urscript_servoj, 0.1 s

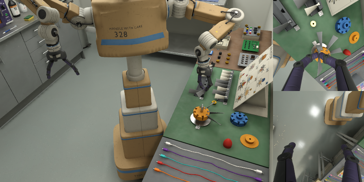R joints -16 131 20 133 -61 28 63, 272 -384 1167, 0 0 -100, 0 100 0, 126, tips 0 -74 146, 0 74 147. L joints 70 67 -94 130 -76 -35 3, 282 382 954, 21 10 -97, 83 50 23, 0, tips 0 8 145, 0 -6 146. Torso joints 640. Base. Camera 1265 -62 1809, -77 4 -63, 11 99 -8
servoj([-0.2708, 2.2886, 0.3543, 2.3155, -1.0634, 0.4829, 1.1031]) # right
rq_move(0) # right
set_thumb([0.000, -0.074, 0.146]) # right
set_index([0.000, 0.074, 0.147]) # right
servoj([1.2146, 1.1624, -1.6470, 2.2775, -1.3326, -0.6023, 0.0441]) # left
rq_move(255) # left
set_thumb([0.000, 0.008, 0.145]) # left
set_index([0.000, -0.006, 0.146]) # left
set_torso([0.640])
set_base([0.000, 0.000, 0.0000])

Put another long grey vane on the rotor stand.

servoj([-0.2662, 2.2864, 0.3528, 2.3178, -1.0646, 0.4843, 1.1027]) # right
servoj([1.4215, 0.8686, -1.8257, 2.0206, -1.3774, -0.4616, 0.4976]) # left
set_thumb([0.000, -0.014, 0.131]) # left
set_index([0.000, 0.028, 0.123]) # left
set_base([0.000, 0.000, 0.0002])
